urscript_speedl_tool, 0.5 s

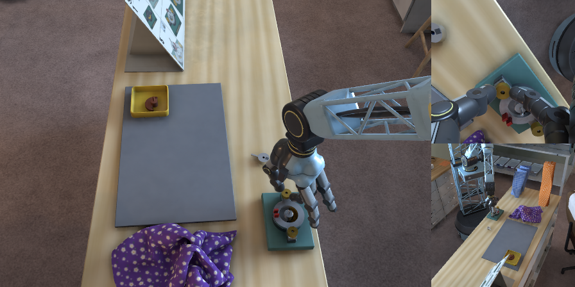R 190 882 527, -1 100 0, 77 0 -63, 18, tips 0 -22 175, 30 107 171, 0 19 178, -30 95 176. Camera 952, 1 80 60, 100 -2 0

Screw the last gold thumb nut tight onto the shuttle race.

speedl(in_tool([0.000, 0.000, 0.001, 0.00, 0.00, 0.00]), a=5)
rq_move(216)
set_thumb([0.000, -0.021, 0.005])
set_index([0.000, 0.000, 0.000])
set_middle([0.000, 0.032, 0.009])
set_ring([0.000, 0.000, 0.000])
